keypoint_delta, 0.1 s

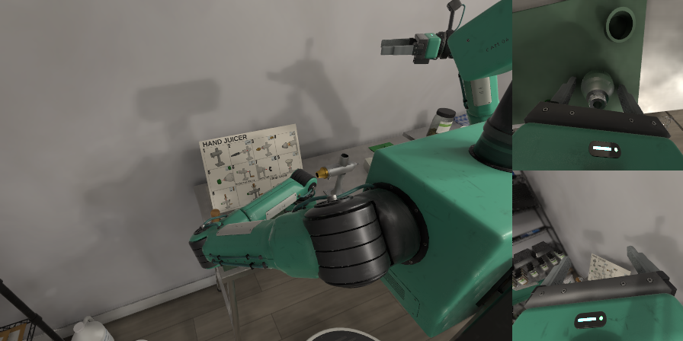R 364 179 812, -93 10 35, 36 5 93, 110. L 152 783 697, 0 100 0, 100 0 3, 80. Base. Camera 796, -1 60 80, 100 1 0

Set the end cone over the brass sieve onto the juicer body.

R500500500500500500500500500 L500500500464499499536499501 B500500500
